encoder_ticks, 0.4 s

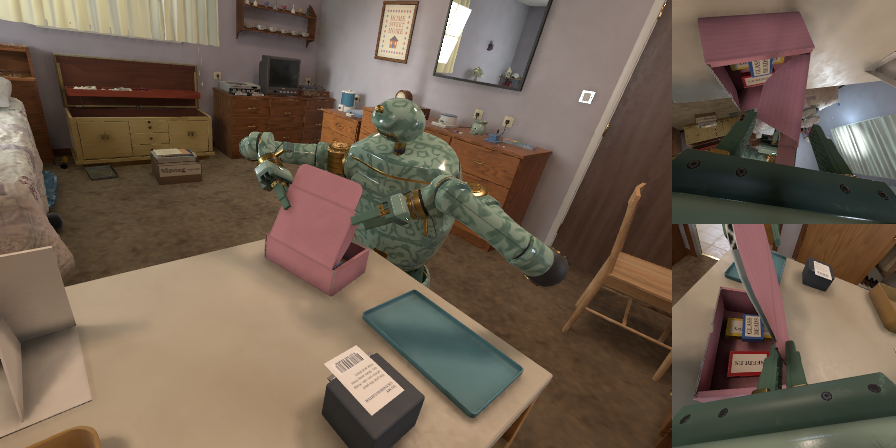R joints 107 59 -67 116 -86 60 -66, 573 -110 160, 27 80 -53, 88 1 47, 7. L joints 101 57 -52 124 -97 70 -55, 538 103 183, 30 -78 -55, 89 1 46, 70. Torso joints 93. Base. Camera 1215 465 550, -75 -49 -45, -59 80 13
3271,2714,1289,3372,1068,2731,1302,7,3198,2695,1453,3456,942,2847,1421,70,93,0,0,2048

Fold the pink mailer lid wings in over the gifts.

3270,2713,1288,3371,1066,2729,1306,6,3393,2646,1403,3318,933,3106,1351,67,93,0,0,2048
